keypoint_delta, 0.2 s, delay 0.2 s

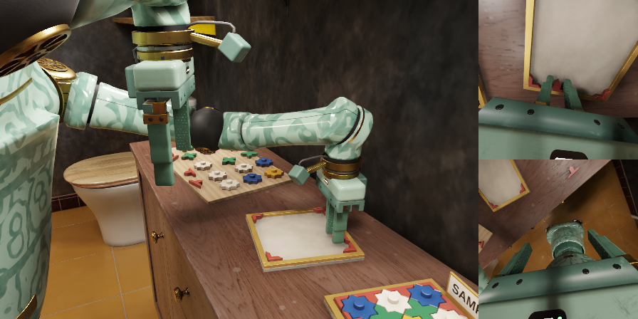R -86 169 457, 0 100 0, -4 0 -100, 110. L 169 389 624, -1 100 2, -15 -2 99, 22. Base. Camera 1169, -1 36 93, 100 3 0

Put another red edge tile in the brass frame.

R500500500 L496469489499500500500500500 B500500500
